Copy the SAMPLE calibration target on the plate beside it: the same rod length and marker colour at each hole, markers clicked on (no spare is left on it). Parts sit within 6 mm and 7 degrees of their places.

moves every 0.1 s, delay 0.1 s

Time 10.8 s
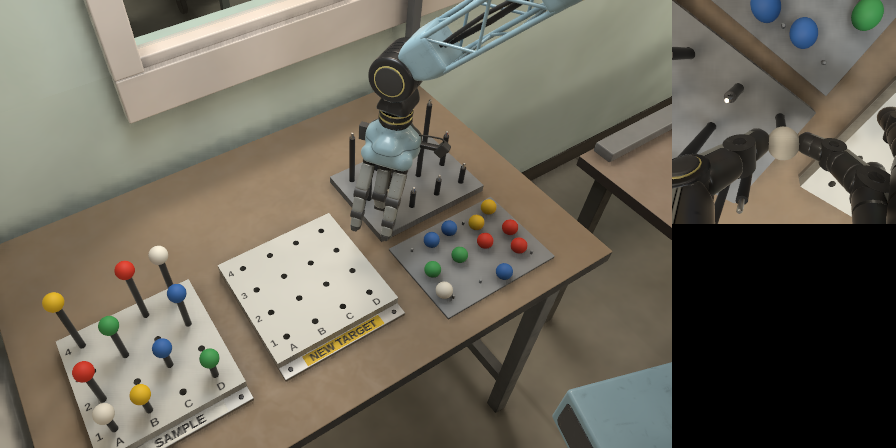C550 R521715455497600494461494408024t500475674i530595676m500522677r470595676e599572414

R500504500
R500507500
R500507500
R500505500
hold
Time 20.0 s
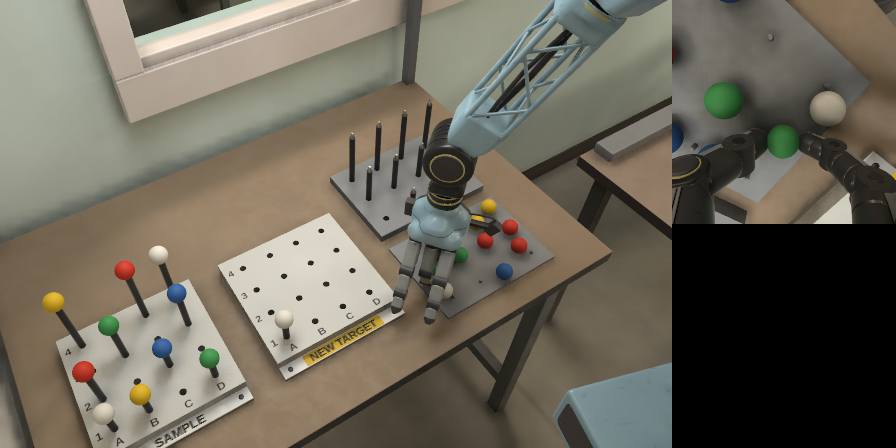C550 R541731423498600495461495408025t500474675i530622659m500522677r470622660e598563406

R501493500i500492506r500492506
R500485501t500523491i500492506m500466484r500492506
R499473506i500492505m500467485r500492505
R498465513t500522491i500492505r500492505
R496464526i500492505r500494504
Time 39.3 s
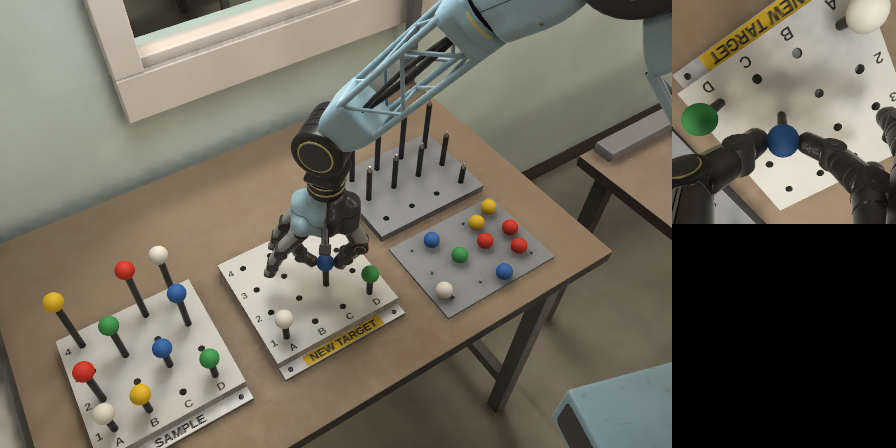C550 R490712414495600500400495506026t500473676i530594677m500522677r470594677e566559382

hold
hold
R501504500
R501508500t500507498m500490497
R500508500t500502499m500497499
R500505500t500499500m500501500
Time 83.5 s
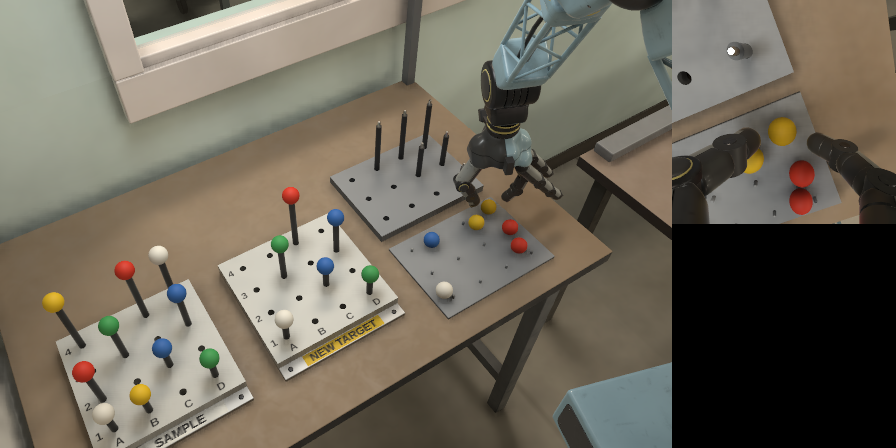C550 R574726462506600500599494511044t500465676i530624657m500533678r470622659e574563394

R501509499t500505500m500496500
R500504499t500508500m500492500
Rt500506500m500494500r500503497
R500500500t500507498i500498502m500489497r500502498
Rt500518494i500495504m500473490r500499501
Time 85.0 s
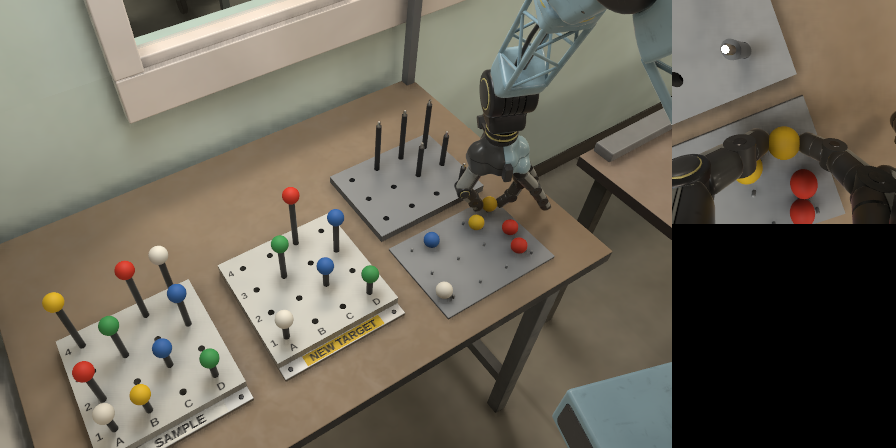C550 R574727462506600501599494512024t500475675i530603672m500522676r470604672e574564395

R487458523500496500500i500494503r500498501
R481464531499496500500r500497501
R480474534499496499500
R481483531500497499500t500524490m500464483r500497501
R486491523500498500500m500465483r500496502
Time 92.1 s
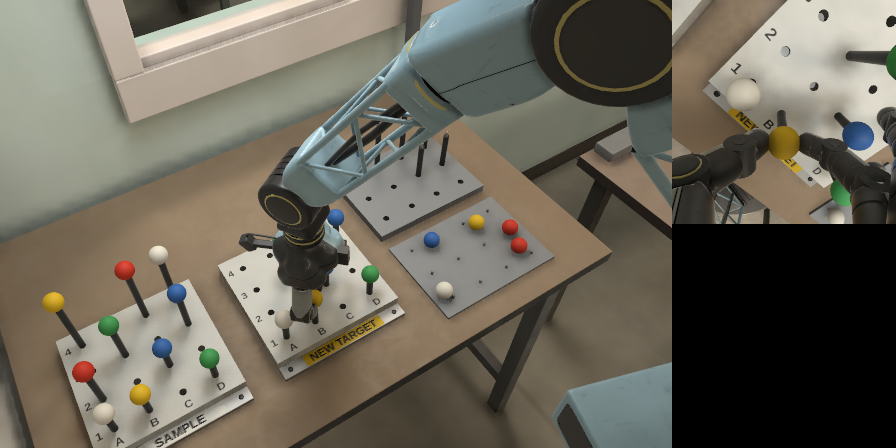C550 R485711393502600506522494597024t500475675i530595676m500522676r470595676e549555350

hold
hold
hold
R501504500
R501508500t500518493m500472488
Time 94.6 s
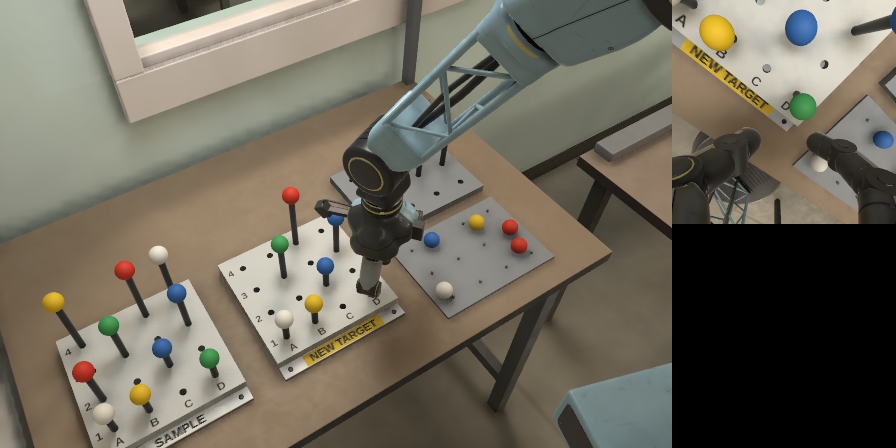C550 R516705402502600505535494593043t500466676i530624657m500532678r470624657e566544352

R547515513500506500500
R546517513500506500500
R542518512500506499500
R535517509500504499500
R527516507500503500500
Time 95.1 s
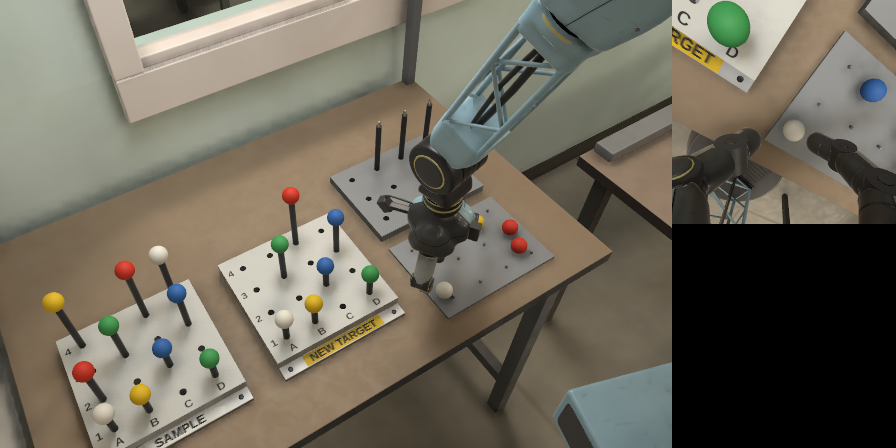C550 R539714409503600505545494589043t500466676i530624657m500532678r470624657e571543360

R517512505
R510507502
R503503501501501500500
R501501500
hold
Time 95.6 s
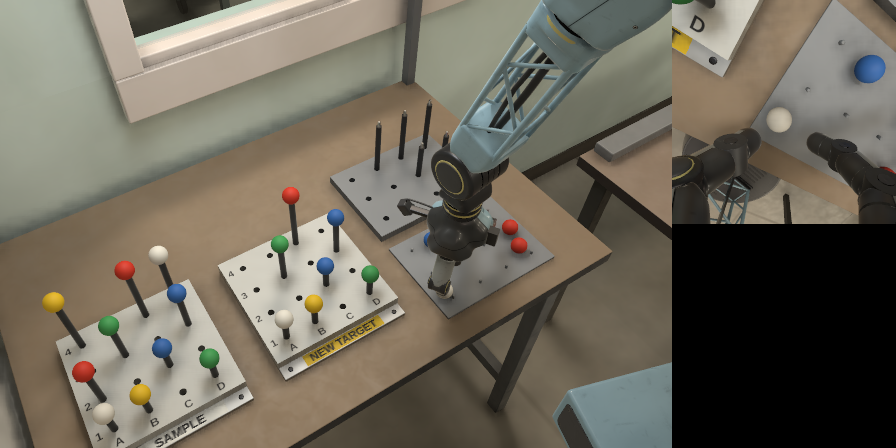C550 R546718411503600505547494588043t500466676i530624657m500532678r470624657e572545365

hold
R500505500
R499512499
R498520499
R498523500500500499500
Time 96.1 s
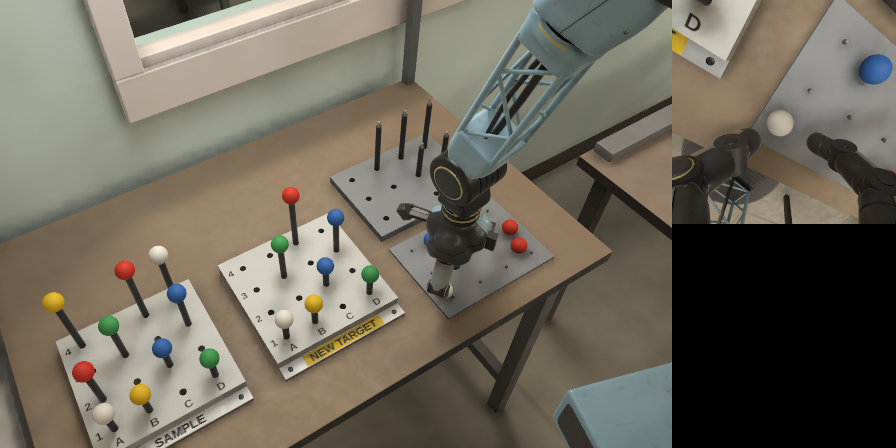C550 R545722410503600505547494588043t500466676i530624657m500532678r470624657e570547366

R500521500
R500516500t500502500m500498500
R501509499t500505500m500494500
R500504499t500505500m500495500
R500501500t500505500m500495500
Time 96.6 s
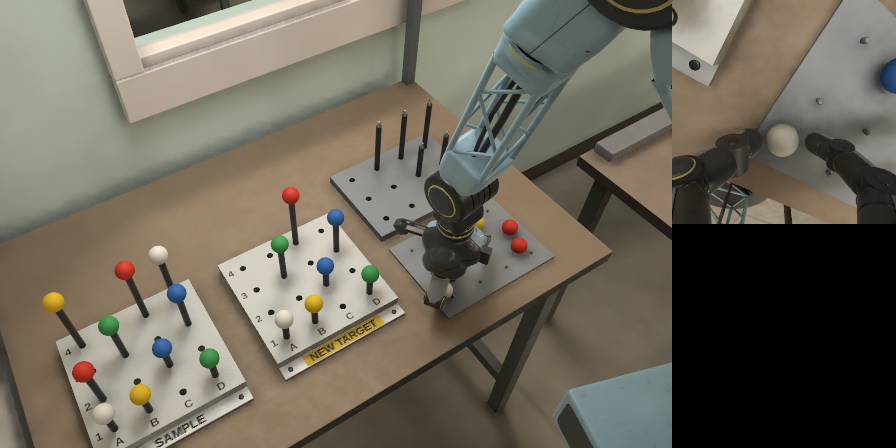C550 R545730410504600505547493588037t500468676i530624657m500529678r470624657e564553371

R500501500t500505500m500495500
Rt500505500m500495500
Rt500508498i500498502m500488497r500498502
Rt500517494i500494505m500475490r500494505
Rt500523491i500493506m500466484r500493506
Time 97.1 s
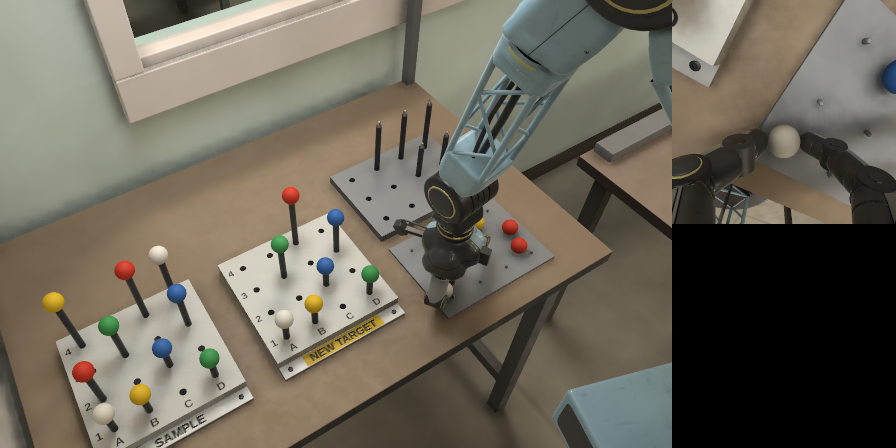C550 R545730410504600505547494588027t500474676i530624658m500524678r470623658e564553371

R500499500t500518493i500492506m500473488r500492506
R500492500i500492506m500474489r500492506
R500483501t500517494i500492506m500475490r500492506
R499469504t500516494i500492505r500492505
R497458510500499500500t500516495i500492505m500476491r500492505e526476484
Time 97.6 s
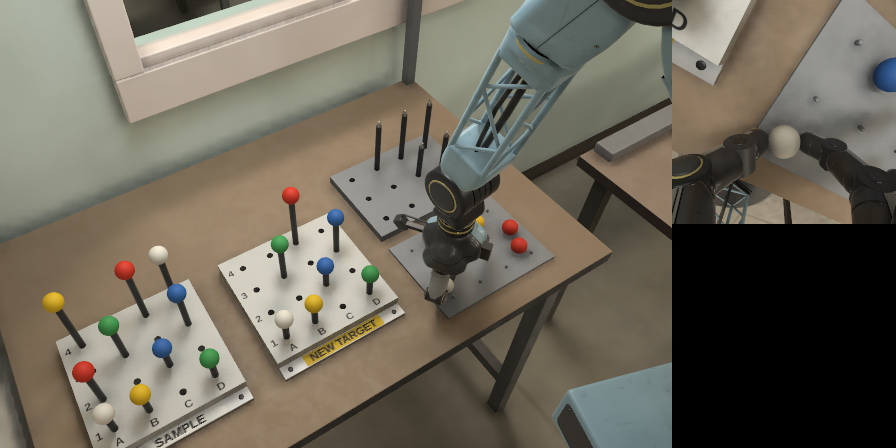C550 R545726410504600505547493588025t500475675i530611667m500523678r470611667e565551369

R494454520i500492505r500492505e528478488
R491457529499499500500t500515495i500492505r500492505e522485492
R487462537499498500500i500492504m500477491r500492504e514492499
R485467542t500514495i500494503m500478492e508498506
R485472546500499500500i500495502m500479492r500496502
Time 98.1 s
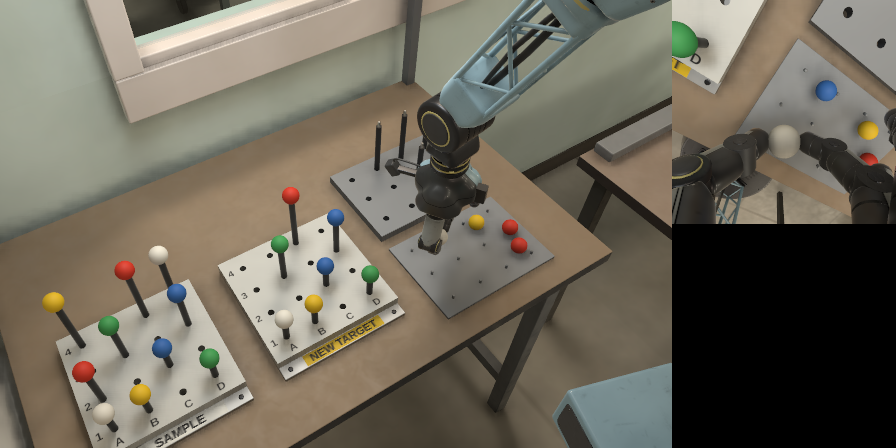C550 R540703424503600505545494589025t500475676i530599674m500523678r470599675e577542364

R484477548500498500500i500496502r500497501
R484481550
R484483550500498500500
R483485551
R483487551501499500500
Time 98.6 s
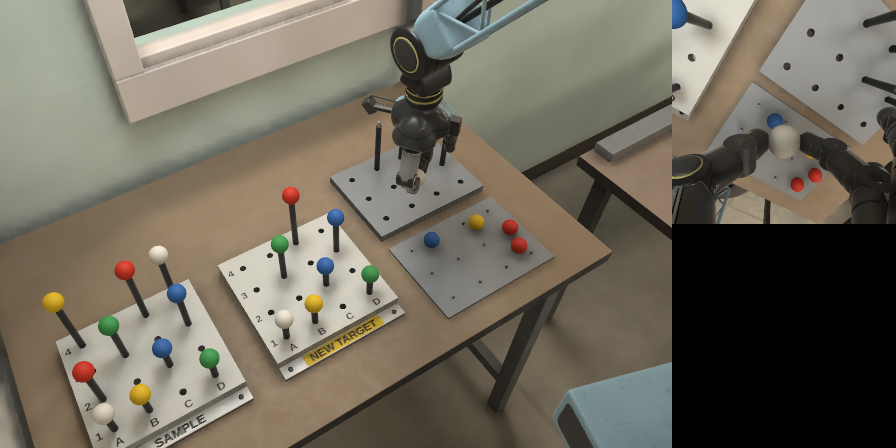C550 R532692449503600505542494590025t500475676i530594677m500523678r470595676e577546372

R483490552501499500500
R483491552501498501500
R483493552
R483494551500499501500
R485496545500499500500
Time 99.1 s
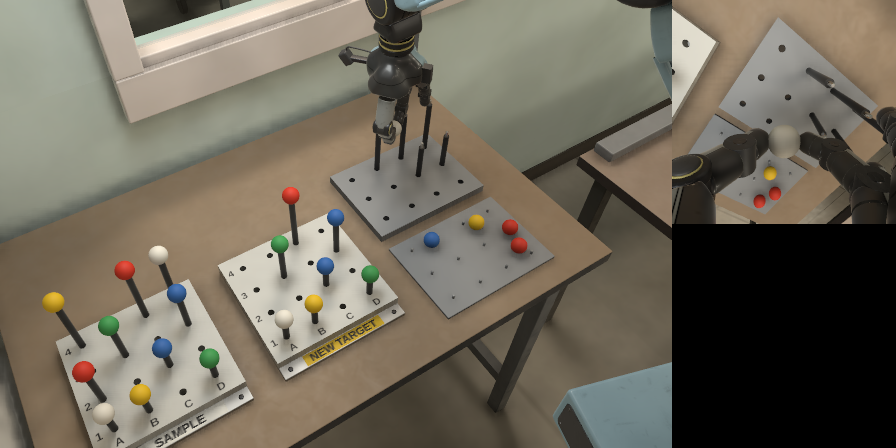C550 R523687477503600505541494591025t500475676i530594677m500523678r470595676e572558386

R488498537
R492499525
R494499516501499501500
R497499507
hold
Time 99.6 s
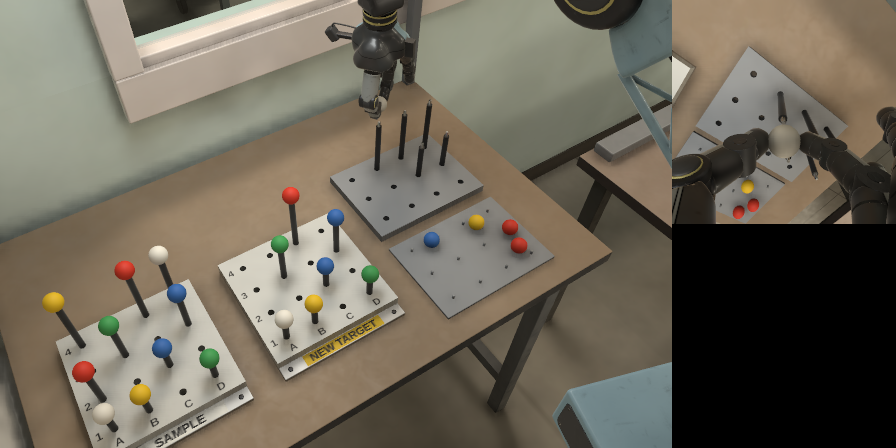C550 R518686492503600505539494592025t500475676i530594677m500523678r470595676e569570397

hold
R501505499
R502511499501500500500
R502515499
R502515499
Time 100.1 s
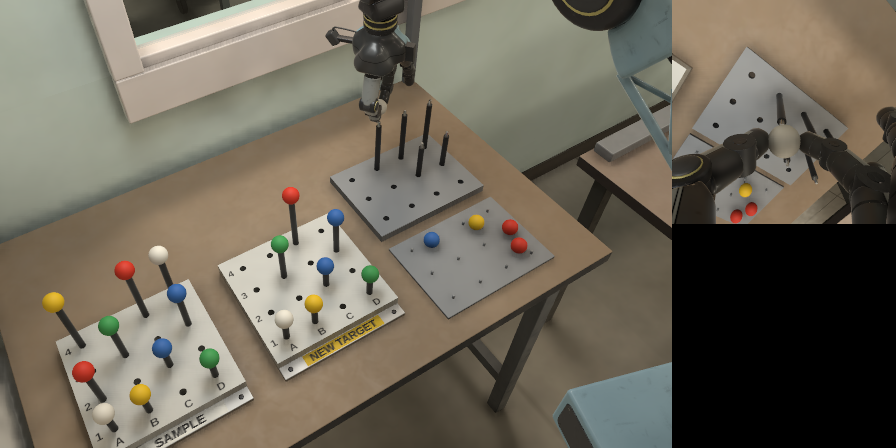C550 R518689492503600506539494592025t500475676i530594677m500523678r470595676e568570397

R501512499
R501509500
R500506500
R500506499
R500504499
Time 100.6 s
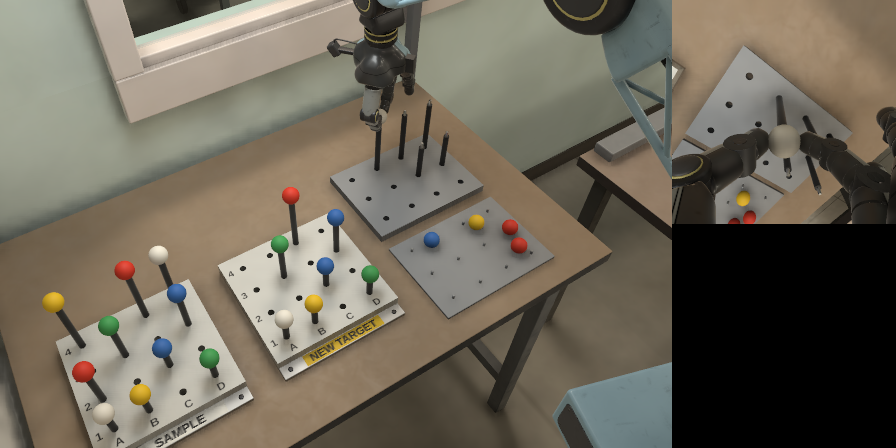C550 R518694491503600506539493592025t500475676i530594677m500523678r470595676e568572398

hold
hold
R500503500
R500507500
R500508500
R501505501
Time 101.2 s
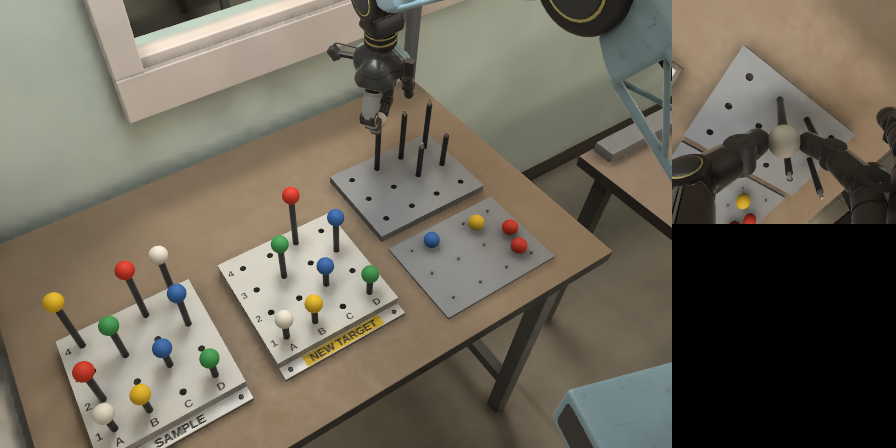C550 R518696491503600506539493592025t500475675i530594677m500523678r470595676e567573399

R501505500
R500504500
R500498499t500514495m500477491
R500489499t500515495m500475491
R498473497m500475490
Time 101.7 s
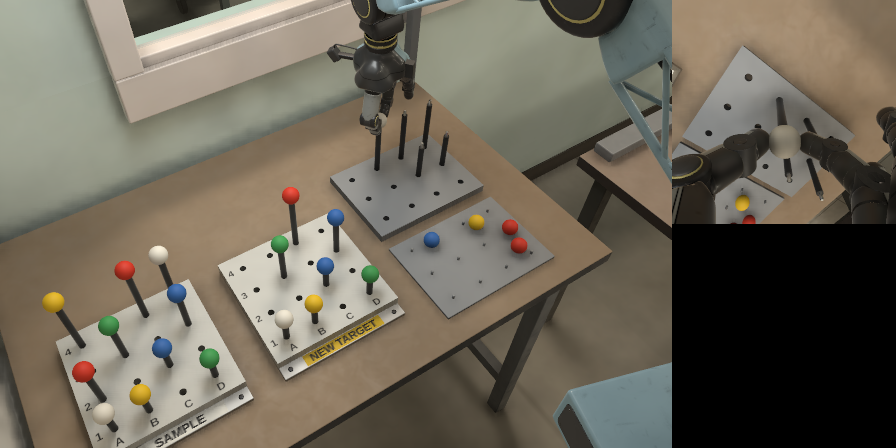C550 R518697491503600506539493592025t500475675i530594677m500523678r470595676e567573399

R495461493
R486464479500499501500m500476491
R477475466500498500500
R471485458500498500500
R470490457499497499500
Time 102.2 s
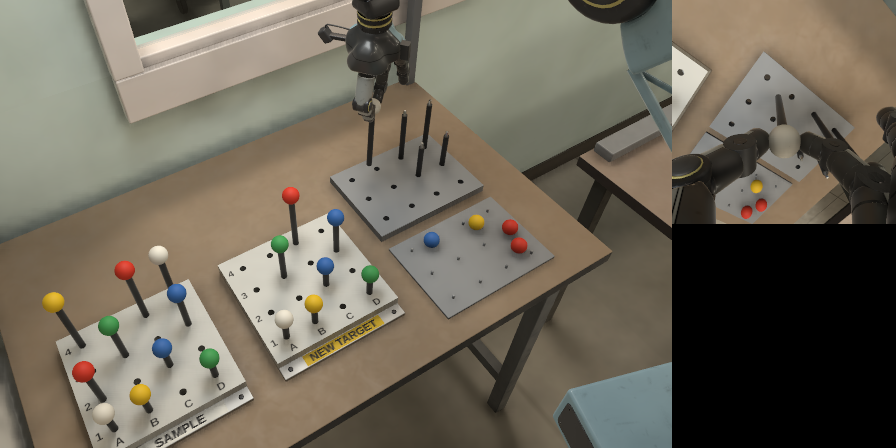C550 R513682483502600506538493592025t500475675i530594677m500523678r470595676e568564390

R471495457499497499500
R471497457t500513496m500479493
R471499456500498500500t500508498i500499500m500486496r500499501
R471499458500498500500t500506499m500489497
R475500463499498500500t500506498
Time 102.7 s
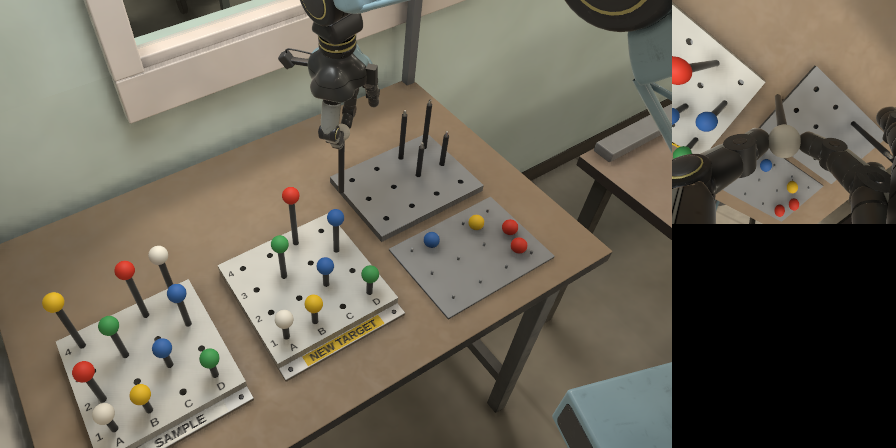C550 R497679460502600507534493594026t500475676i530594677m500524678r470595676e563558378

R479501469499498500500i500501500m500490497
R486500479
R492500487t500506498m500491497r500501499
R497500494
Ri500500499
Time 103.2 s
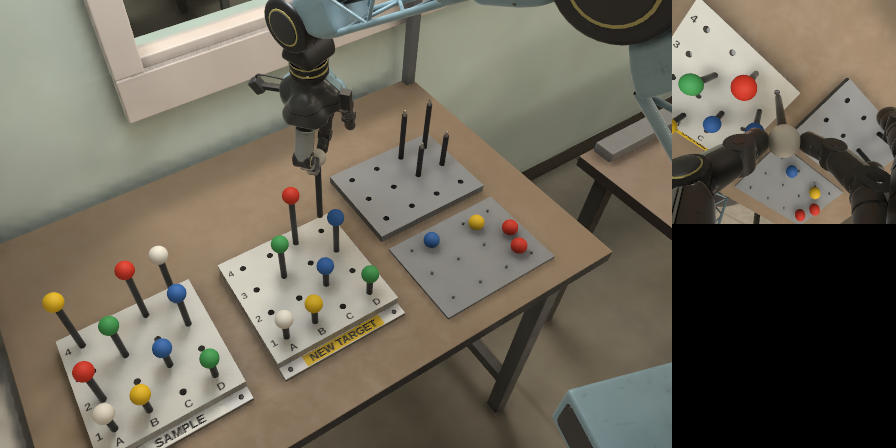C550 R488679446502600506532493595026t500474676i530594677m500524678r470594677e559556371

Rm500490497
hold
R500501500
R500504500
R501508500501500500500
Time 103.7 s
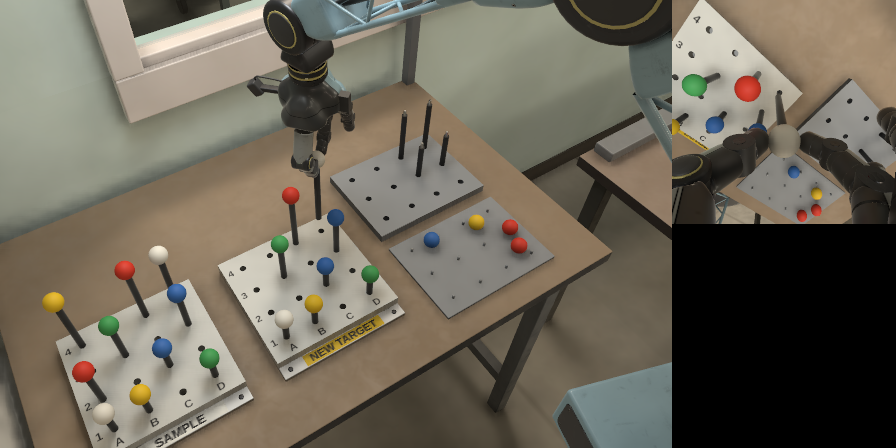C550 R487680446502600506532494595026t500474676i530594676m500524678r470595676e559556371

R502514501
R501518500501500500500
R501518501
R500515500
R501510500
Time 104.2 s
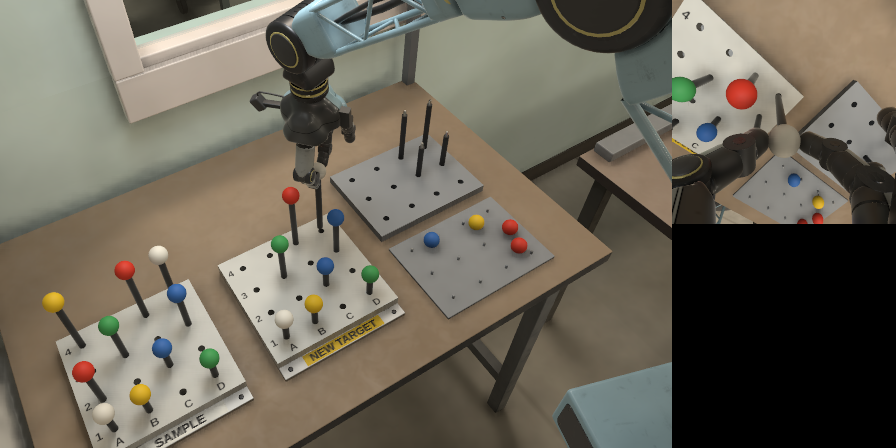C550 R488688446502600507532493595026t500474676i530594676m500524678r470595676e557559372

R501507500
R500506500
R500507500
hold
hold
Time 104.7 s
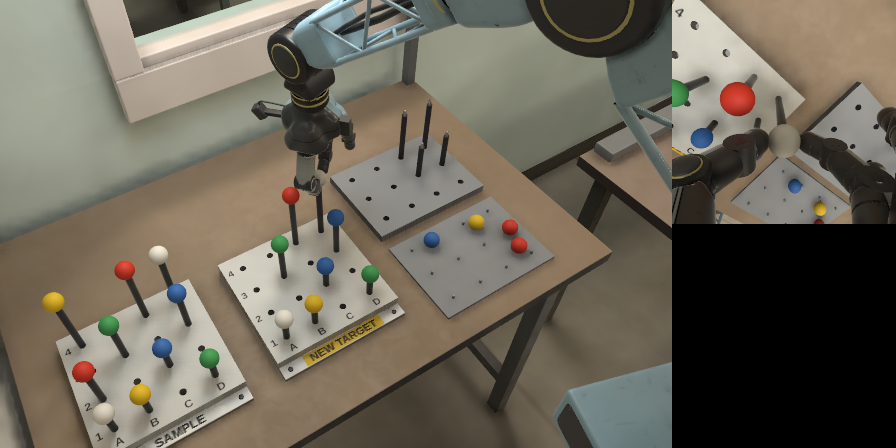C550 R488692446502600507532493595026t500474676i530594676m500524678r470595676e556560373

hold
hold
R500504500
R501508500t500505499m500493498
R501508500t500502499m500497499
R500505500t500499500m500501500
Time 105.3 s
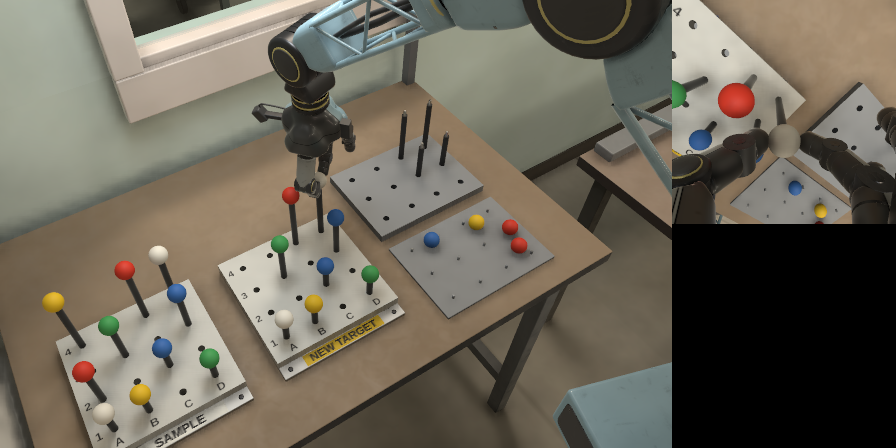C550 R488693446502600507532493595026t500474676i530594676m500524678r470595676e555561373

R500502500
Rt500499500m500501500
Rt500499500
Rt500496500i500504498m500503500r500504498
Rt500493500i500512494m500506500r500512494
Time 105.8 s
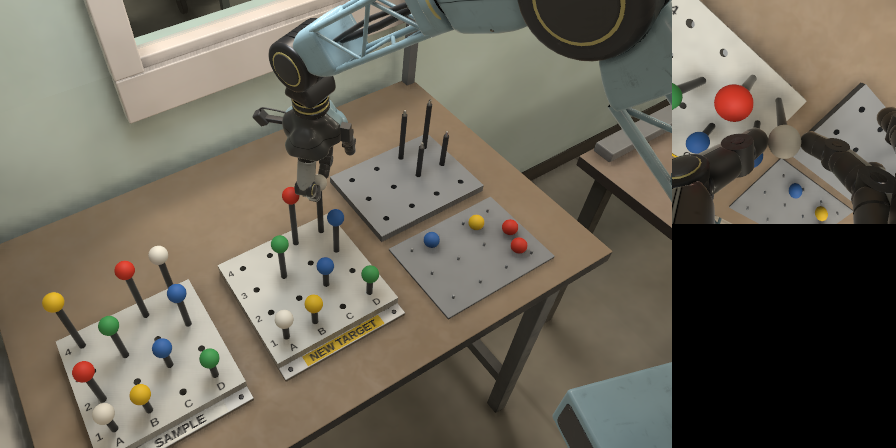C550 R488695446502600507532493595031t500472676i530595676m500526678r470595676e555562374

Rt500495500i500516492m500505500r500517491
Ri500520488r500516490
R500497500r500515489
R500491500i500512491r500513490
R505484500500501499500i500508494
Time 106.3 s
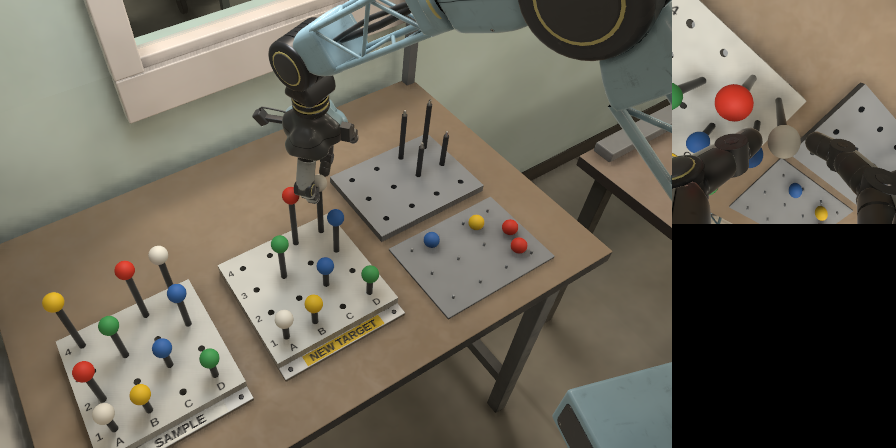C550 R488694446502600507532493595041t500467676i530617663m500531678r470617663e555562374

R519480500500503499500r500505496
R534483500500505500500t500499500i500502498m500501500
R546492501500507501500
R553503500499508500500t500499500i500501499
R554510500499509500500t500499500
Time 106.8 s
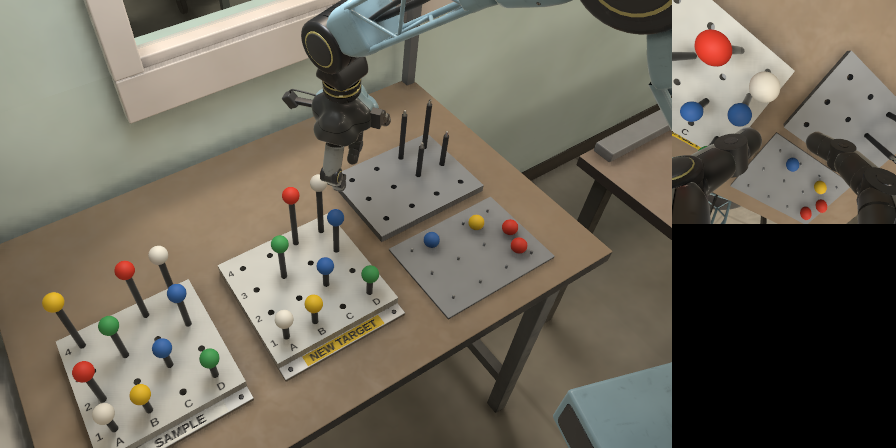C550 R503688446502600507539492592042t500466676i530624658m500532679r470624657e563554370

R555512501500510500500
R555513501500511499500
R554515501499511499500
R553517500499511500500
R554518500500511500500
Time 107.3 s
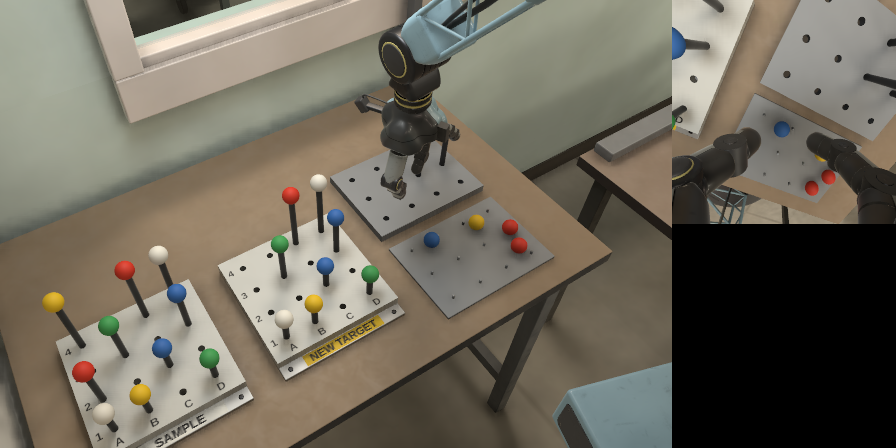C550 R531695447504600506556493583043t500466676i530625657m500532679r470624657e573547371

R553518500500510500500
R552519501500510500500
R552520502500511500500
R551521501500510499500
R550523500500509499500
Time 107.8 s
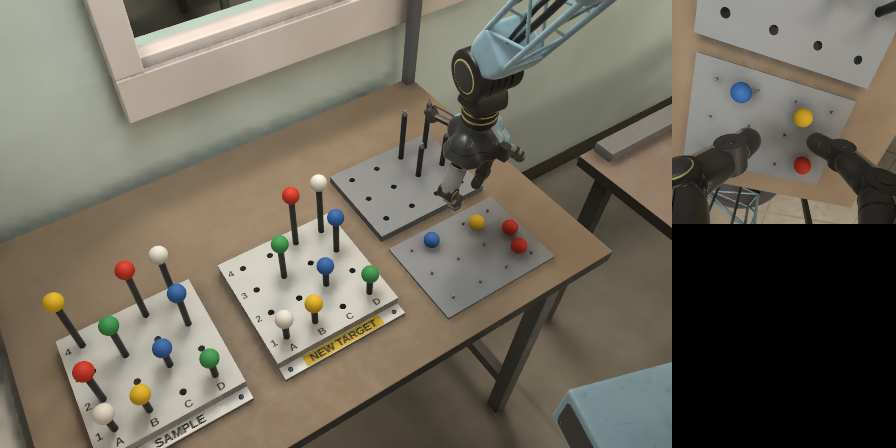C550 R559705447504600505571494570043t500465676i530625657m500532679r470624657e581546376

R547524500500509500500
R541522501500508500500
R532519500500505500500
R520515500500503500500
R512509500500502500500
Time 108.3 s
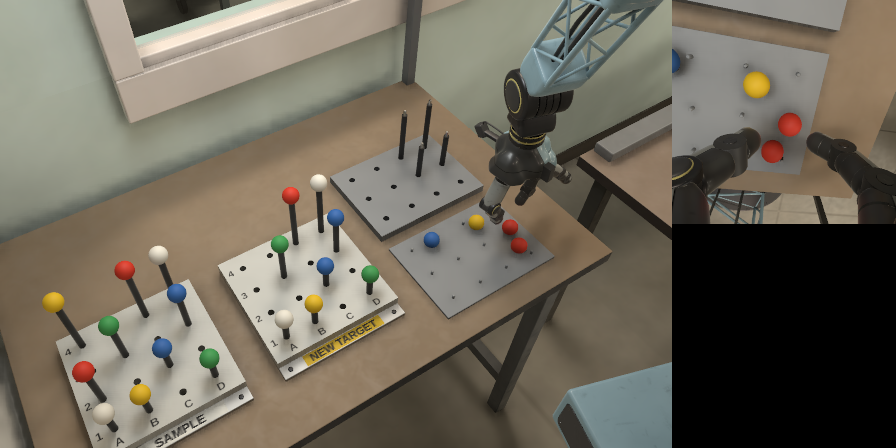C550 R580717447505600504579494561043t500465676i530625657m500532679r470624657e587549385

R505504500
hold
hold
R500505500
R501511501
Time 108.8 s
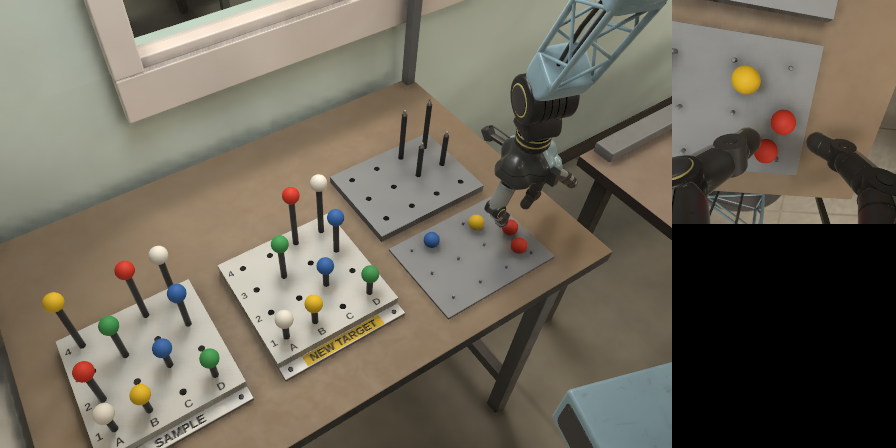C550 R582719447505600504580494560043t500465676i530625657m500532679r470624657e587550387

R502519501
R502523501
R501521500
R500515500t500502500m500497500
R500509499t500505500m500494500
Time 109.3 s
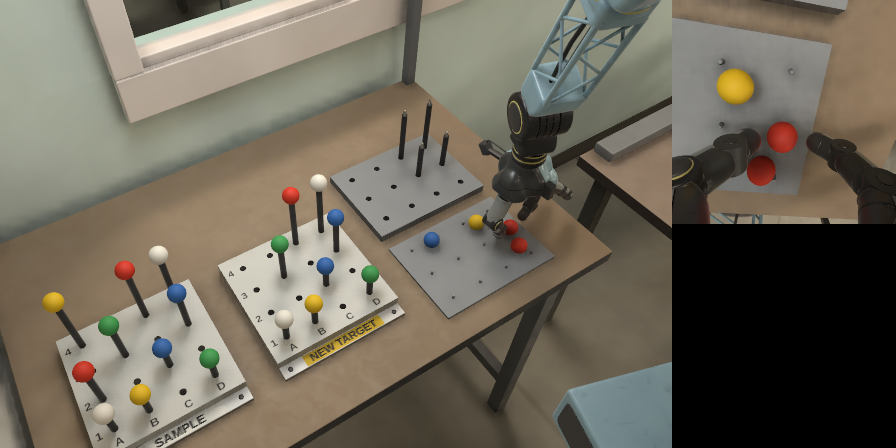C550 R583728448505600503580494560043t500466676i530625657m500532679r470624657e586556393

R500504500t500505500
R500502500t500505500m500494500
Rt500505500m500494500
Rt500505500
Rt500505499i500499501m500492498
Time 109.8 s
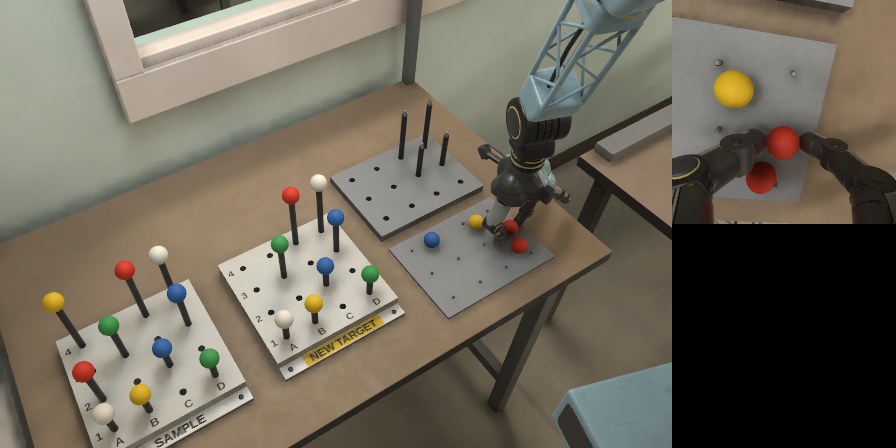C550 R583730448505600504580494560029t500472676i530625657m500524679r470624657e585557395

R501500500500500499500t500513496i500495504m500479492r500494505
Rt500519492i500493506m500470486r500493506
Rt500516494i500493506m500476490r500492506
Rt500514495i500492506m500479492r500492506
R500494500t500513496i500492506m500480493r500492506
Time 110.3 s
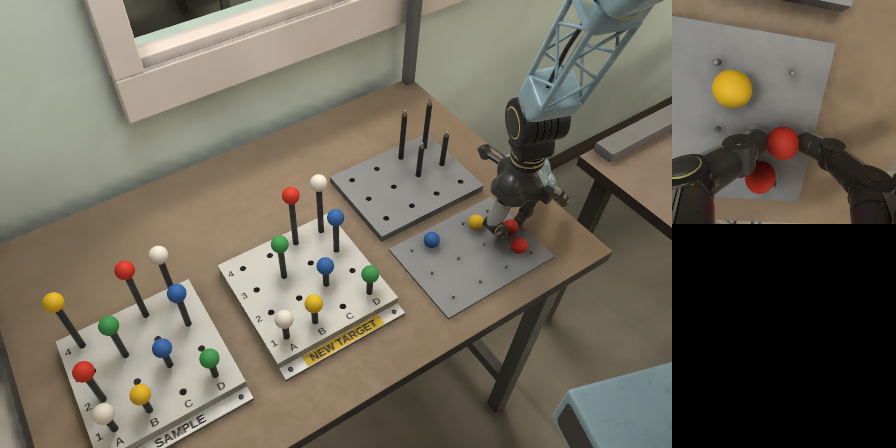C550 R583730448505600504580493560025t500474675i530618663m500522678r470616664e585558395

R499486500i500492506r500492505
R497473502t500512496i500492505r500492505
R494463506i500492505m500481493r500492505
R487460513i500494504m500482493r500492505
R479462519t500511497i500494503r500492504e501488483
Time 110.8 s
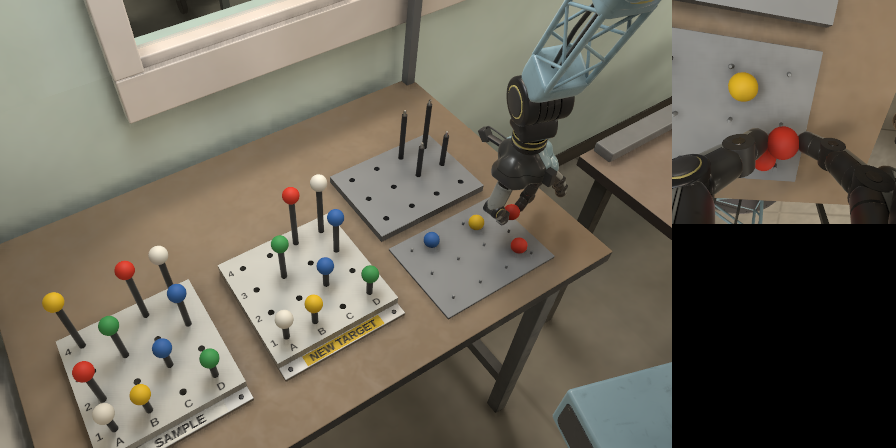C550 R581718449505600504580493560025t500474675i530605671m500522678r470604672e586552388

R473467526i500496502m500483494r500494503
R469472529r500495502
R466477531i500497501r500496502
R465481531t500511497m500484494
R464485532t500510497i500496501
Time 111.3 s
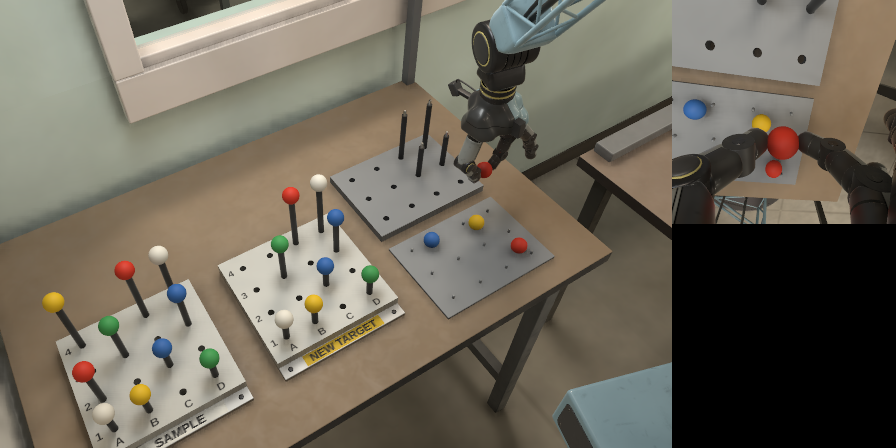C550 R566702463505600504580493560025t500473676i530599675m500522678r470595676e583550383

R464488533i500496501
R464490534i500497501m500485495
R466492532
R470494527
R475496522t500509497
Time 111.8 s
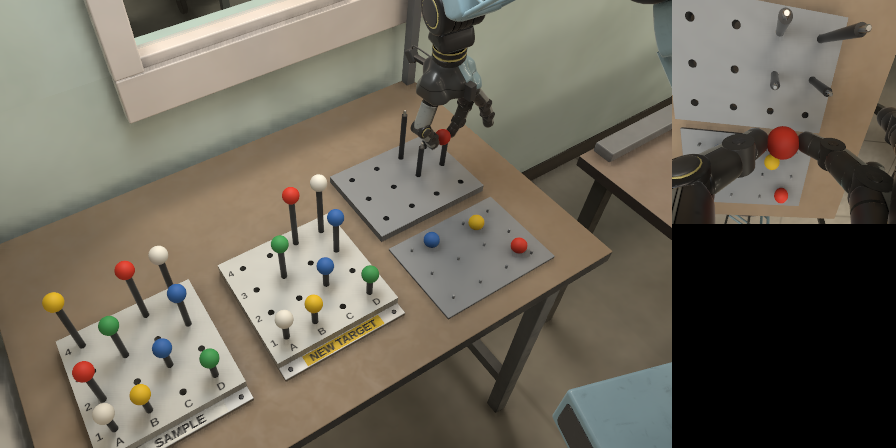C550 R547696480506600503580493560025t500473676i530594676m500522678r470594677e575558389

R483498516m500486495
R490500510
hold
R499500501
hold
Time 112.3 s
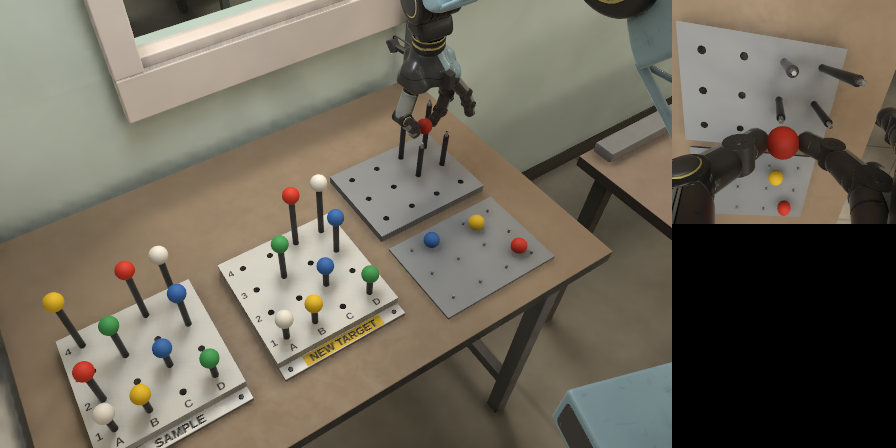C550 R540696486506600503580493560025t500473676i530594676m500522678r470594677e571564393

hold
R500505500
R500510500
R500515500500500501500
R500515501
R501512500
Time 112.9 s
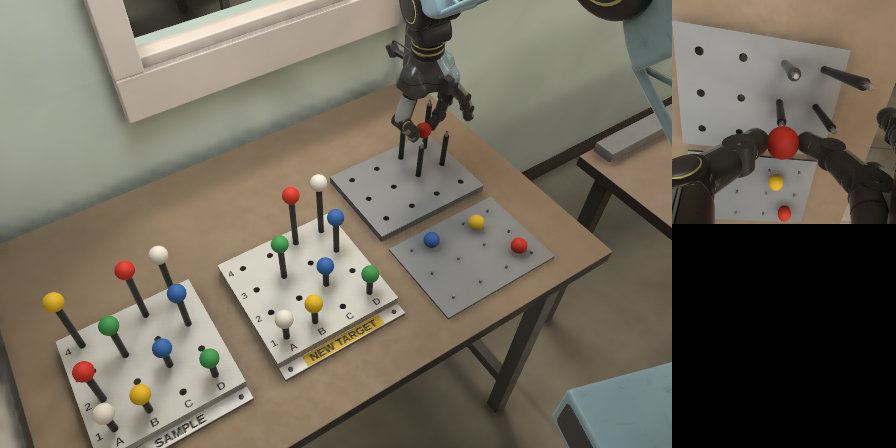C550 R540700486505600504580494560025t500473676i530594676m500522678r470594677e571566394

R501509500
R501507500
R501506500
R500504500
hold
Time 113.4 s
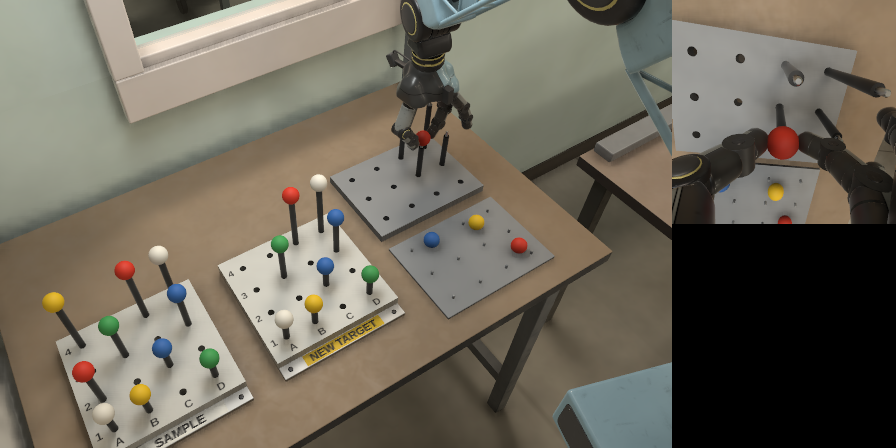C550 R540705487505600504580494560025t500473676i530594676m500522678r470594677e570568396

hold
hold
R500504499
R500507499
R500507500
R500505501
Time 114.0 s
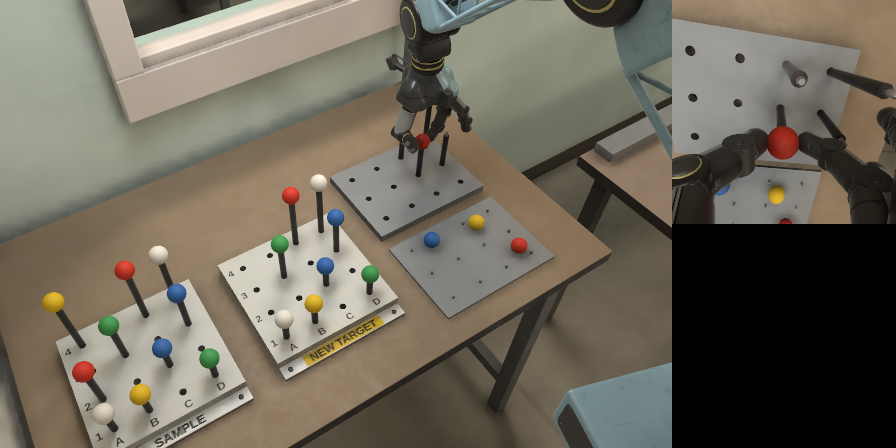C550 R540706486505600504580494560025t500473676i530594676m500522678r470594677e570569397

hold
Rt500511497m500483494
R501497499t500512496m500481493
R501487499t500513496m500479493
R499471499
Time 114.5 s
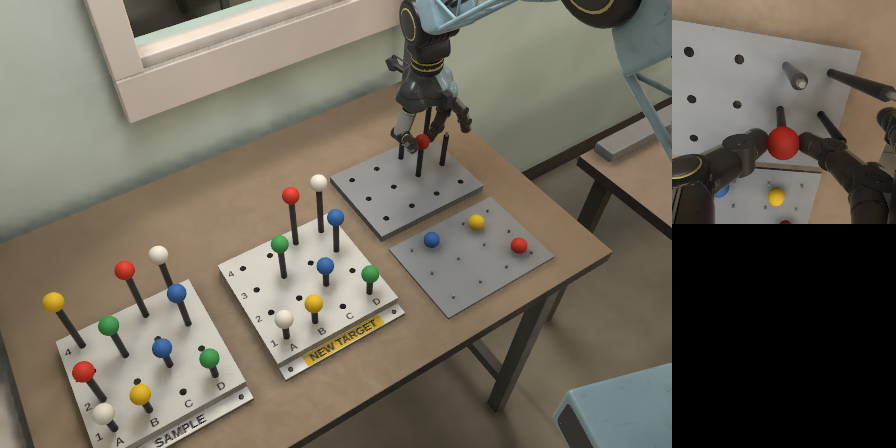C550 R540706486505600504580494560025t500474675i530594676m500522678r470594677e570569397

R497457497m500480493
R491452490
R484454482t500511496m500482493
R477460473t500511497m500483494
R473466468m500484494
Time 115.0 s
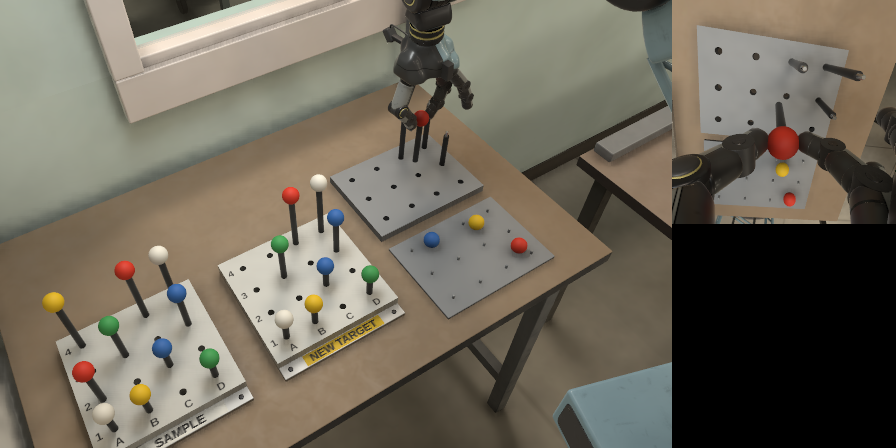C550 R537686482504600504580494560025t500474675i530594676m500522678r470594677e572559388

R470473465t500510497
R468477463
R467481461m500485495
R467484461
R466488461
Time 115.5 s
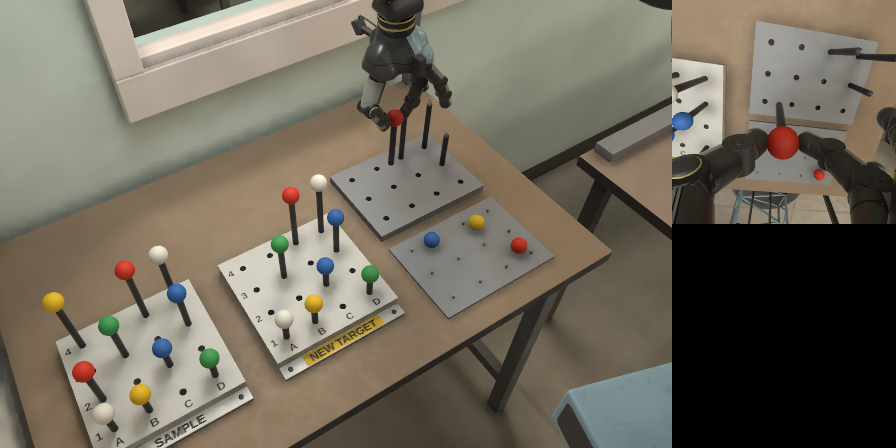C550 R521672464504600504580494560025t500473676i530594676m500522678r470594677e570550373

R465490460t500509497m500486495
R465492459
R465494459
R465496459
R465497459
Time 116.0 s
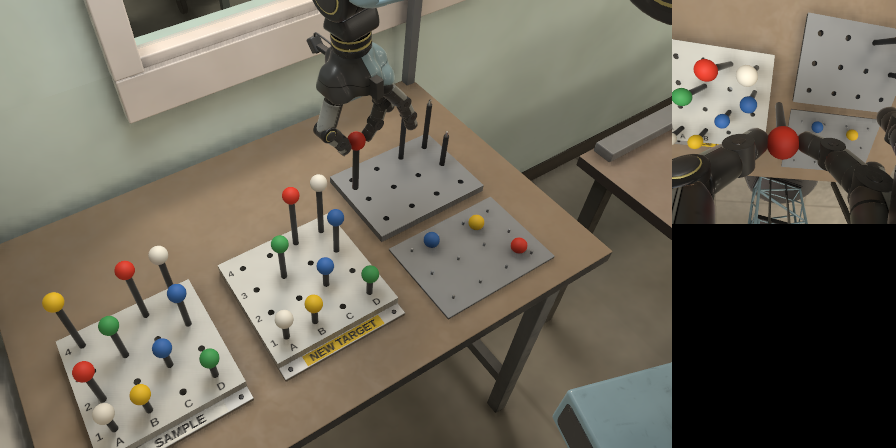C550 R503667442504600504580494560025t500473676i530594676m500522678r470594677e566547361

R465500459
R465502459
R465506459
R465508459
R466512460
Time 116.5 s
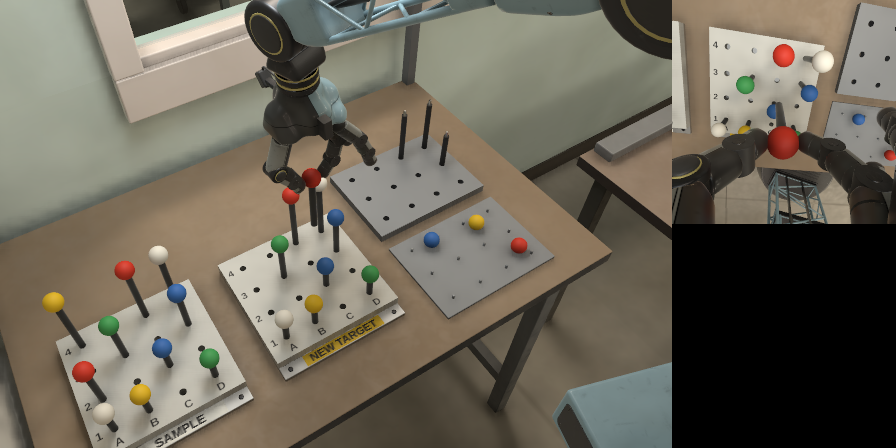C550 R484668420504600504580494560025t500473676i530594676m500522678r470594677e560547351

R468517461
R471525465500500500500
R474531470
R483534480
R492533490
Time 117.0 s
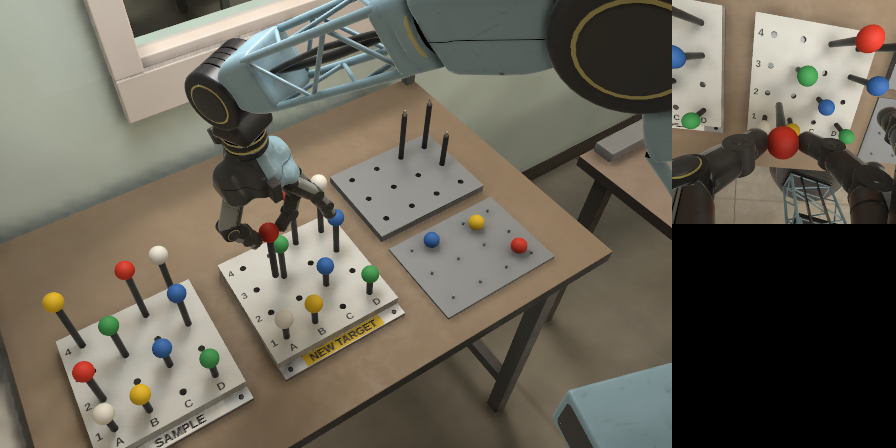C550 R468679401505600504580494560025t500473676i530594676m500522678r470594677e550553345

R499525498
R500516500
R501506500
R501501500500500500500
hold
